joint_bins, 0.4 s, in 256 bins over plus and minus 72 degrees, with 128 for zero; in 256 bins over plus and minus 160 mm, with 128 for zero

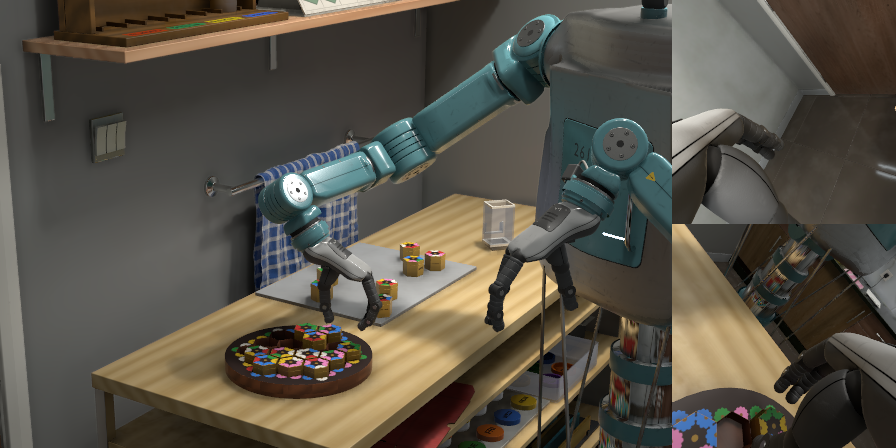R joints 46 35 -44 72 84 -100 -111, 424 -252 82, 2 0 -100, -69 72 -1, 44, tips 15 17 124, 21 76 125, 4 76 125. L joints 31 39 -26 139 30 -107 47, 413 216 258, 0 0 -100, -100 0 0, 96, tips 15 12 123, 21 -106 124, 4 -106 125. Torso joints 348. Base. Camera 1230 1255 767, -44 -85 -29, -89 46 0

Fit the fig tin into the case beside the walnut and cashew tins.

96 158 153 151 144 160 167 118 128 128 128 128 128 128 128 129 128 128 128 128 128 128 128 128 255 128 128 128 128 128 128 128 128 128 128 128 128 128
